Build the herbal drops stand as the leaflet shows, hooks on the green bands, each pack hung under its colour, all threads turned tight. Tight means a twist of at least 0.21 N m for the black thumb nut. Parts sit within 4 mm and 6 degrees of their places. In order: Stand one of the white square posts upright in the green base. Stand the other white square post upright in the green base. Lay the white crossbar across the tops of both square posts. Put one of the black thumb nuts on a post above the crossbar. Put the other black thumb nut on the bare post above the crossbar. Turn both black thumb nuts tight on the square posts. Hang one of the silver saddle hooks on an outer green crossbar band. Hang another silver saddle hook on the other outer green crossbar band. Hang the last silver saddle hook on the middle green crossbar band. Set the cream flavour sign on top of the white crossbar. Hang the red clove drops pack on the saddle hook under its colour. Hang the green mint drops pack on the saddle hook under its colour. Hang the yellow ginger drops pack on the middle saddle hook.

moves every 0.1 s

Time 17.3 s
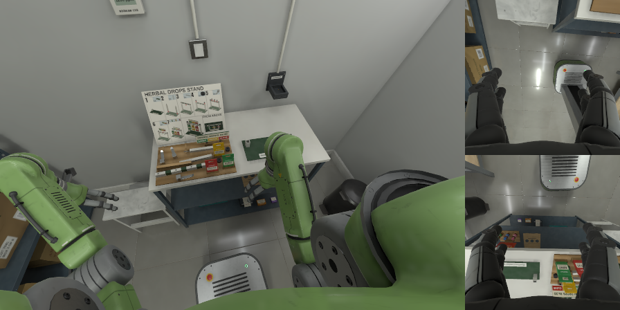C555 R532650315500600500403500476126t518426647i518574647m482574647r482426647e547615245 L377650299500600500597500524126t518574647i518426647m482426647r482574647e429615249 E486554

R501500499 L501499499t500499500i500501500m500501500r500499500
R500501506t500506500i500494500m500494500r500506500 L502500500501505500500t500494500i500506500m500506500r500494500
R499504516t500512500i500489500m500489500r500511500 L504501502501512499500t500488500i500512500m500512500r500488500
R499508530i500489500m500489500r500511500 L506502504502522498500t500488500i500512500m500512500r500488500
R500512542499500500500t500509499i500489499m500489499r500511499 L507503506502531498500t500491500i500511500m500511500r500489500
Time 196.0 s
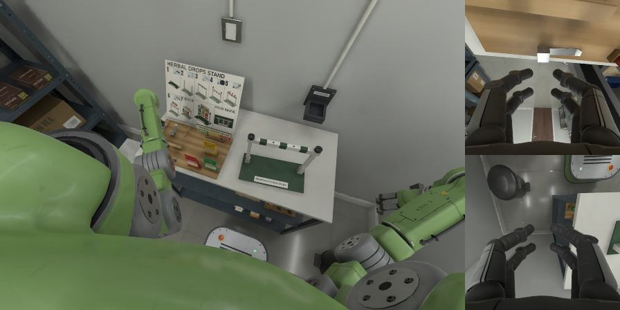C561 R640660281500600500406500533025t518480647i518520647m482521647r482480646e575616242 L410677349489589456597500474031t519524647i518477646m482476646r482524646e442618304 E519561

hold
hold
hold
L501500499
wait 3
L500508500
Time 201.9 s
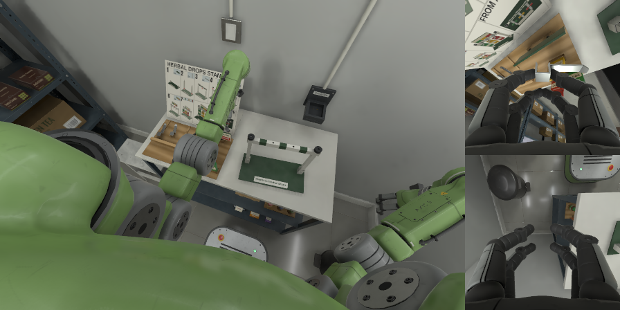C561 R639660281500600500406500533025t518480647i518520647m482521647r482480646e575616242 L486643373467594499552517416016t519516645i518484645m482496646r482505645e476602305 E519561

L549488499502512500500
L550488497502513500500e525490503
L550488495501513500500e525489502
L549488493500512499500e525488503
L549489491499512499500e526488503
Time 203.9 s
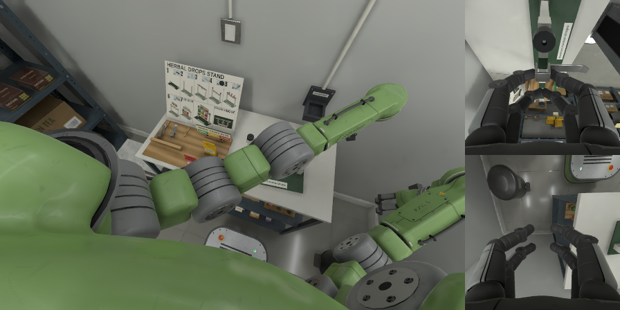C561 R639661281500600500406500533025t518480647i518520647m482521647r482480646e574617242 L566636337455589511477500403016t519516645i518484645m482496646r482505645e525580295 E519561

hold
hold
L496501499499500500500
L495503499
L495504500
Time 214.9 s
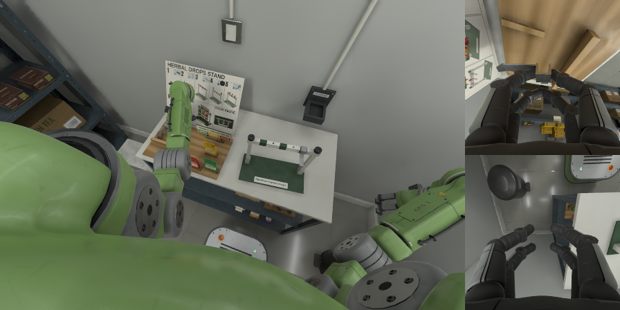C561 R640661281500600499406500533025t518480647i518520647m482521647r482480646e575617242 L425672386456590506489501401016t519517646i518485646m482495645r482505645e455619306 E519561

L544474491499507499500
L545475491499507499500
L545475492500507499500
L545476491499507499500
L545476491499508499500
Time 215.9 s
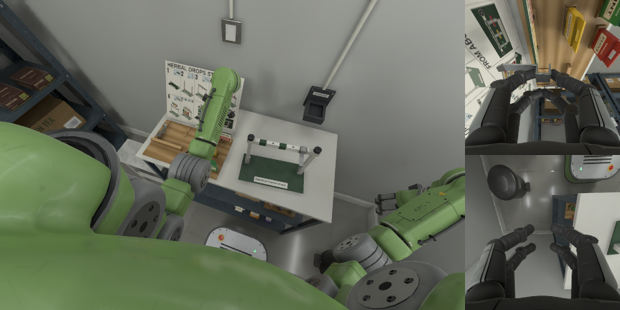C561 R639661281500600500406500533025t518480647i518520647m482521647r482480646e575617242 L471649378462591518457500410016t519517646i518485646m482495645r482505645e470613297 E519561

L546480490497515500500
L546480489498515500500
L546480488498516500500
L545482487498518500500
L545483486499519499500
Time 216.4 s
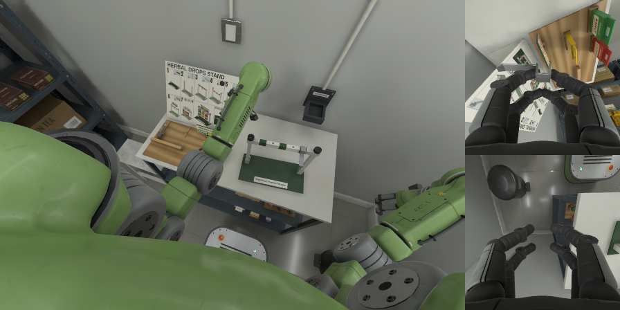C561 R639661281500600500406500533025t518480647i518520647m482521647r482480646e575617242 L498638372468591526430496429016t519517646i518485646m482495645r482505645e478607295 E519561

L545485484499521499500
L545486482499524500500
L544488480499526500500
L544490479499528500500
L540493477497531500500
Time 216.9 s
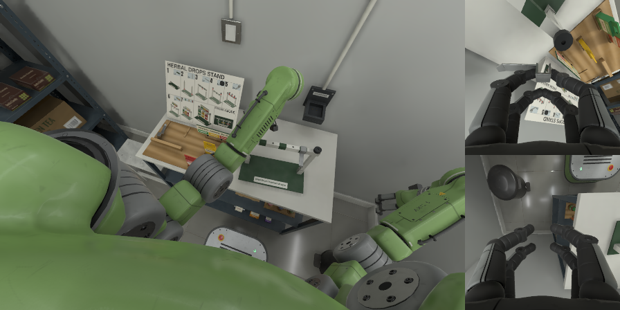C561 R639661281500600500406500533025t518480647i518520647m482521647r482480646e575617242 L523632362482592536406494468016t519517646i518485646m482495645r482505645e484605289 E519561

L535495476494533500500
L525498477493534500500
L515502480494534500500
L506503485496534498500
L502502489498535497500
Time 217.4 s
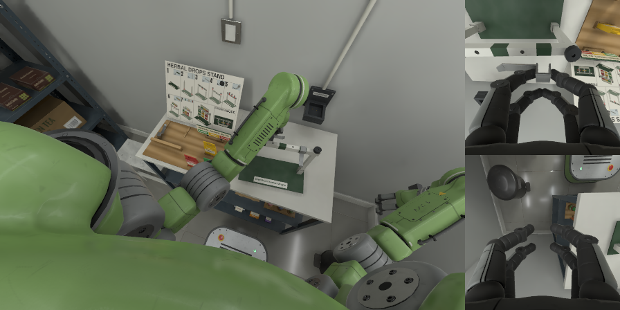C561 R639661281500600500406500533025t518480647i518520647m482521647r482480646e575617242 L534632352504595532405494529016t519517646i518485646m482495645r482505645e482606284 E519561

L500502491500535496500
L499502492500535496500e486513495
Re501501501 L498502493500534496500e488514499
L497503494500535496500
L497502495501535496500
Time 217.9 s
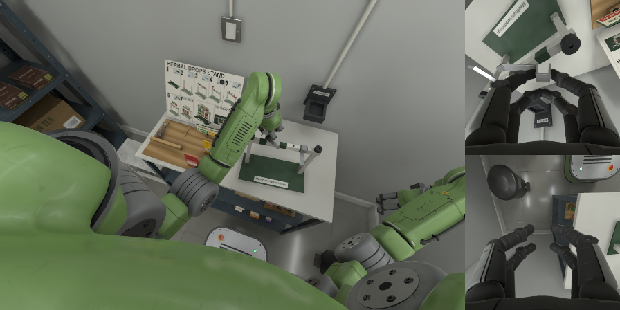C561 R639659281500600500406500533025t518480647i518520647m482521647r482480646e575616243 L535632348528593521441499581016t519517646i518485646m482495645r482505645e475610282 E519561

L497503495501535495500
L497502495500535495500
Re500499500 L497503495500535496500e497500509
L497502495501534496500e499498510
L498503495501532496500
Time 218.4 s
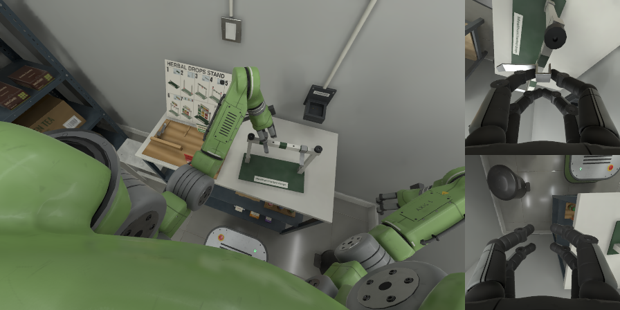C561 R639659281500600500406500534025t518480647i518520647m482521647r482480646e575615243 L534633346542591502494501600016t519517646i518485646m482495645r482505645e472610285 E519561

L498502496501526496500
L498501497501519497500
L499500498500510499500
hold
hold
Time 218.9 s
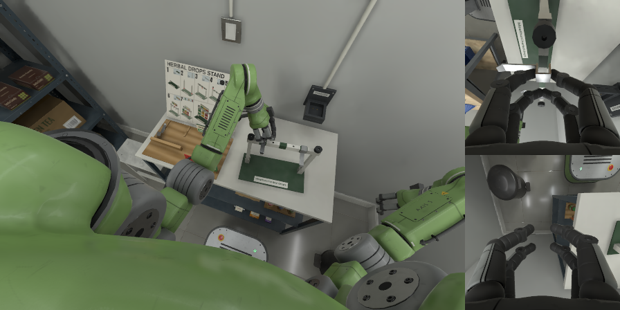C561 R639660281500600500406500533025t518480647i518520647m482521647r482480646e575616242 L534634344544589490523500597016t519517646i518485646m482495645r482505645e472608288 E519561

L498499499500500500500
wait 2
L499500499
hold
L499501499
L498503500500501499500
L498505500
L498505499
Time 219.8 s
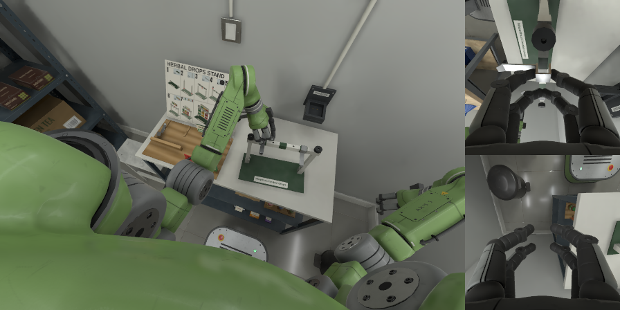C561 R639660281500600500406500533025t518480647i518520647m482521647r482480646e575616242 L534636345545589489524500597016t519517646i518485646m482495645r482505645e472609288 E519561

L499505499
L499505499t500471484i500541475
L499505499
L499505499
L499505499
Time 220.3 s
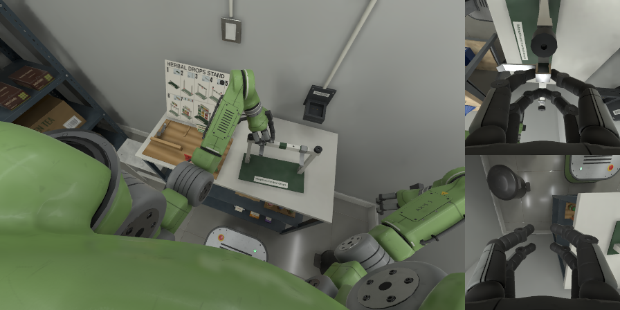C561 R639660281500600500406500533025t518480647i518520647m482521647r482480646e575616242 L534639344545589489524500597016t519516646i518485646m482495645r482505645e472610288 E519561

L499505500
L498505500
L498505500
L499505499
L499505499
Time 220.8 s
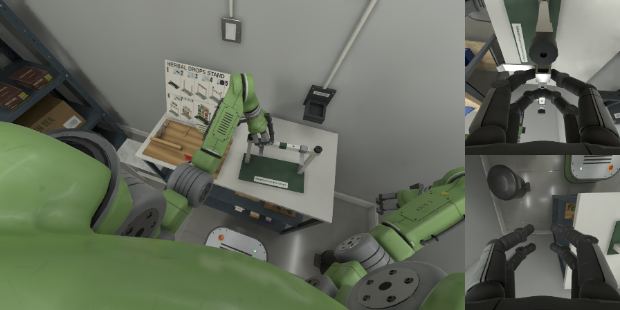C561 R639660281500600500406500533025t518480647i518520647m482521647r482480646e575616242 L534642345545589489524500597016t519516646i518485646m482495645r482505645e471612287 E519561

L499504500
L499502500
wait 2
Lt500484493i500523490m500521488r500479488
Lt500499500i500501500m500501500r500499500
Lt500501500i500499500m500499500r500501500
Lt500502500i500499500m500499500r500501500
Lt500502499i500499499m500499499r500501499
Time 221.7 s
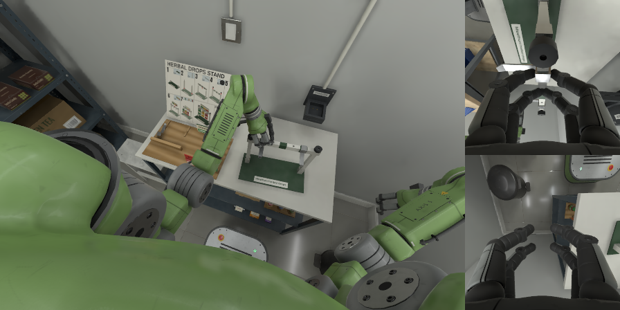C561 R639660281500600500406500533025t518480647i518520647m482521647r482480646e575616243 L534643345545589489524500597020t519519646i518482646m482493646r482507646e471612287 E519561

Lt500502500i500498500m500498500r500502500
Lt500507500i500494500m500490500r500510500
Lt500506501i500493501m500487501r500513501
Lt500503501i500493501m500488501r500512501
Lt500499501i500495501m500492501r500508501
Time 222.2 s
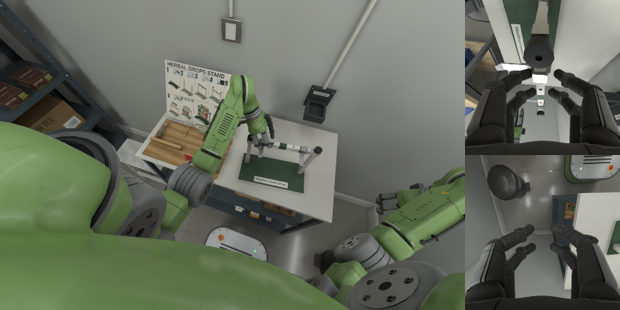C561 R639660281500600500406500533025t518480647i518520647m482521647r482480646e575616242 L534643345545589489524500597032t519525646i518477646m482481646r482519646e471612287 E519561

L498499499t500497500i500496501
hold
hold
hold
L497495500
L494488501i500500501
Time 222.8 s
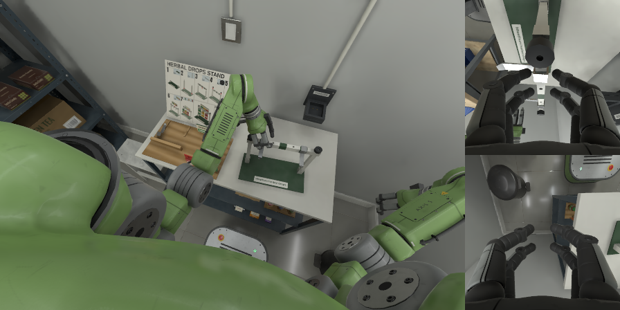C561 R639660281500600500406500533025t518480647i518520647m482521647r482480646e575616242 L533642345545589489524500597032t519522646i518474647m482478646r482522646e471612287 E519561

L488482502500499500500t500501500i500501500m500498500r500502500
L482479504499497500500i500502499
L473479508498493502500i500502499e494491505
L462482514496488503500e492492507
L453487517497484504500e488496504
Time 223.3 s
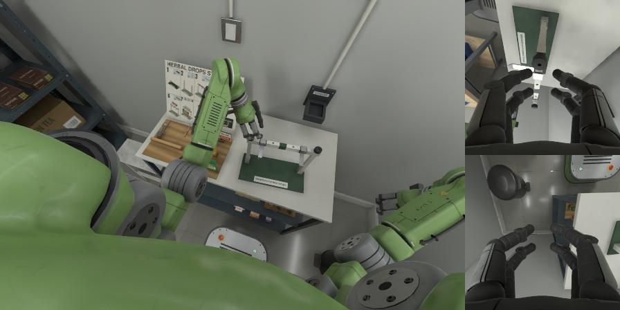C561 R639660281500600500406500533025t518480647i518520647m482521647r482480646e575616243 L520632350544590492511504599031t519523646i518476646m482477646r482524647e468608289 E519561

L448493516499483503500e485501498
L447500515500483503500e484504494
L447506515500482503500e485505494
Re501499501 L448511515500483504500e487507497
L449515516499483504500
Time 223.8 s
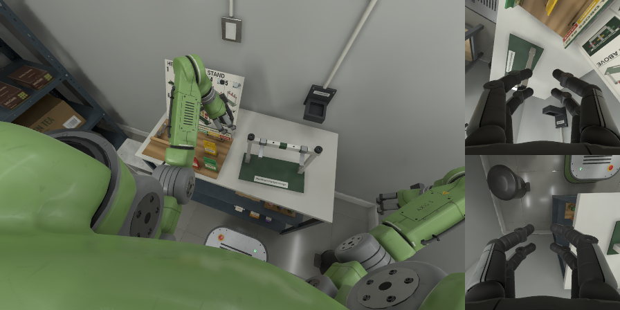C561 R640659281500600500406500533025t518480647i518520647m482521647r482480646e575615243 L493634359539592504479504598031t519523646i518476646m482477646r482524647e461609287 E519561

L450517517498483504500
L451520517498483503500e489503501
Re500498500 L451522516498484503500e489505502
L452522515499484504500
L452522515499483504500
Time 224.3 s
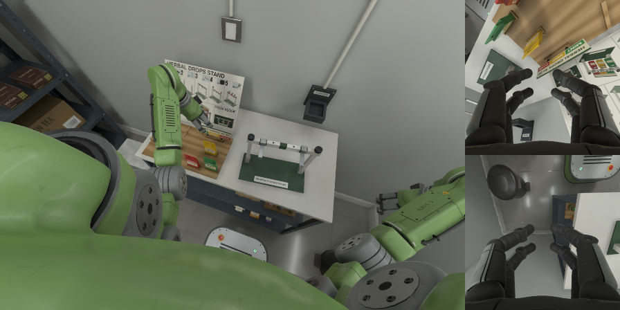C561 R640659281500600500406500533025t518480647i518520647m482521647r482480646e575614242 L468645368532594512451506587031t519523646i518476646m482476646r482524647e455613288 E519561

L452521515499483504500
L452522516498483504500
L453522516498483504500
L453522516499483503500
L453522516499483503500
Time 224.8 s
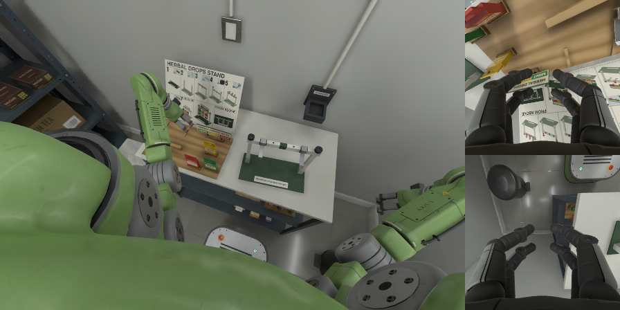C561 R640659281500600500406500533025t518480647i518520647m482521647r482480646e575614242 L442657377523596517427505568031t519523646i518476646m482476646r482524647e448617294 E519561

L452522516499483504500
L453521516499483504500
L453521516499484504500
L453522516499484504500
L454522516499483504500
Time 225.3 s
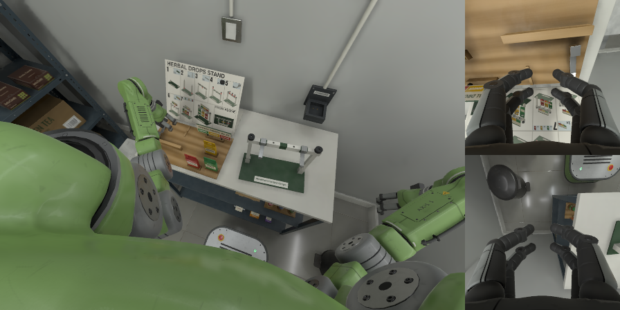C561 R640659281500600500406500533025t518480647i518520647m482521647r482480646e575614242 L417669386512598518410503543031t519523646i518476646m482476646r482524647e440618302 E519561

L456520516499484504500
L463517513500486503500
L472512509500490503500
L483507505500494502500
hold
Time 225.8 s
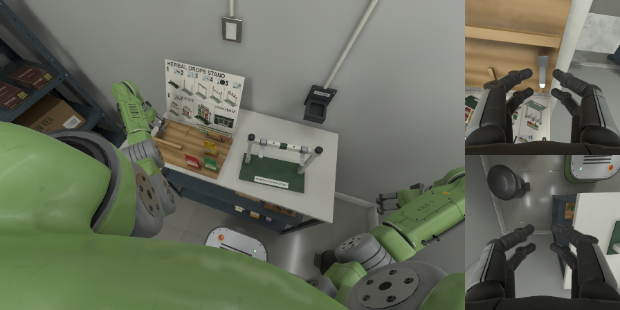C561 R640659281500600500406500533025t518480647i518520647m482521647r482480646e576614242 L402676391505598518403500525031t519523646i518476646m482476646r482524647e433615310 E519561

L500500500
hold
hold
hold
L500508499e501496500
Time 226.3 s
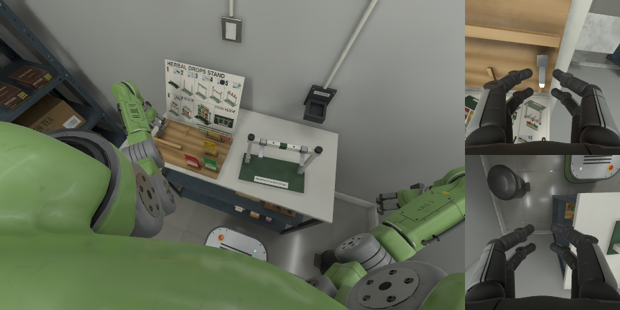C561 R640659281500600500406500533025t518480647i518520647m482521647r482480646e575615242 L402676391504598519403499525031t519523646i518476646m482476646r482524647e433616310 E519561

L500516498500499500500
L500520498
L500519498
L500515499
L500511499501500501500
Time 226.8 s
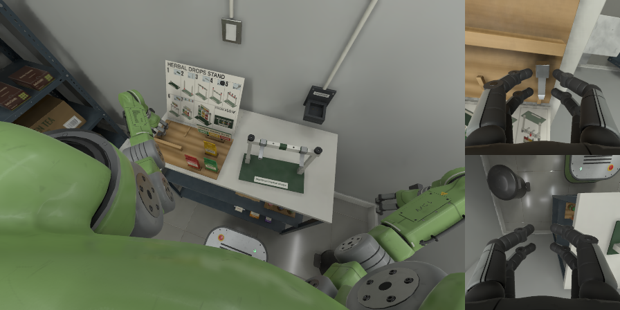C561 R640660281500600500406500533025t518480647i518520647m482521647r482480646e575615242 L402687391504598518403499525031t519523646i518476646m482476646r482524647e433617310 E519561

L501506499
hold
L500499499
Lt500498500i500502500m500502500r500497500
Lt500496500i500505500m500505500r500495500
Lt500496500
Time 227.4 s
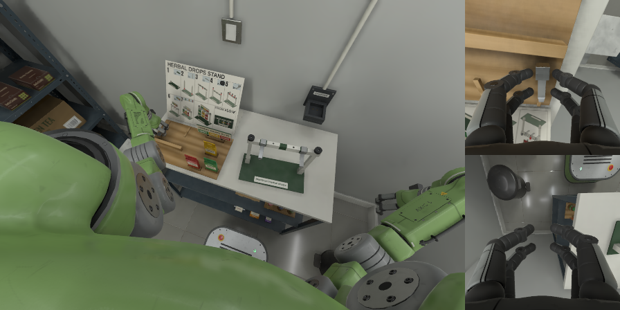C561 R640660281500600500406500533025t518480647i518520647m482521647r482480646e575615242 L402688391503598519403499524028t519522646i518478646m482478646r482522647e433618310 E519561

Lt500496500i500504500m500505500r500495500
Lt500496500i500505500m500505500r500495500
Lt500496500m500505500r500495500
Lt500496500i500505500m500505500r500495500
Lt500501500i500499500m500505500r500495500
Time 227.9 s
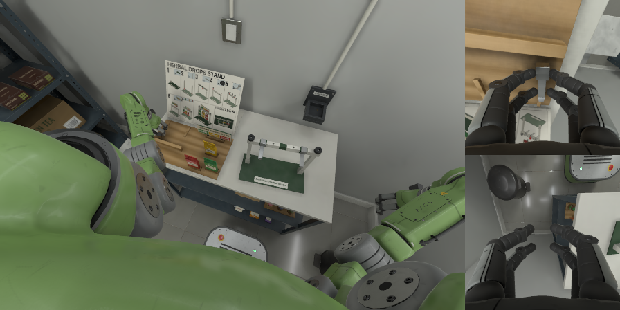C561 R640660281500600500406500533025t518480647i518520647m482521647r482480646e575615242 L402688391503598519403499524019t519517647i518482647m482485646r482515647e433618310 E519561

Lm500505500r500495500
Lm500505500r500495500
Lm500505500r500495500
Lm500505500r500495500
Lm500505500r500495500
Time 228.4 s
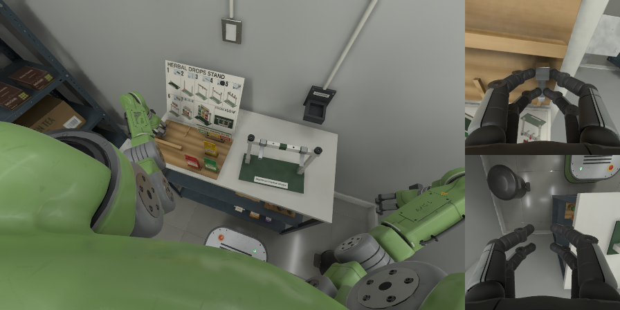C561 R640660281500600500406500533025t518480647i518520647m482521647r482480646e575615242 L402688391503598519403499524022t519518647i518481647m482491647r482509647e433618310 E519561

Lt500493498i500510497m500508496r500491496
Lt500481492i500527488m500524486r500476486
Lt500499500i500502500m500503499r500497499
Lt500491496i500514494m500519491r500481491
Lt500485493i500520489m500534479r500466479
